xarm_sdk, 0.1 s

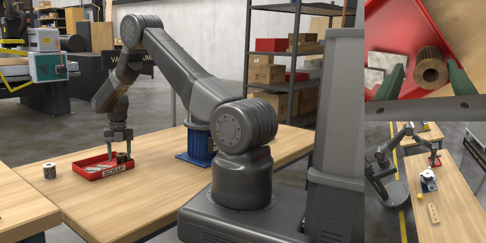R 656 -231 46, 0 0 -100, -71 -70 1, 60. Base. Camera -197 708 514, 50 -83 -25, -86 -51 0
arm.set_servo_cartesian([655.9, -230.6, 46.1, 179.7, 0.0, -45.4])
arm.set_gripper_position(465)
base.move(0.0, 0.0, 0.0)

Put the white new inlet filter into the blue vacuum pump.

arm.set_servo_cartesian([657.8, -227.5, 71.6, 179.7, -0.1, -45.4])
base.move(-0.1, -0.1, 0.0)
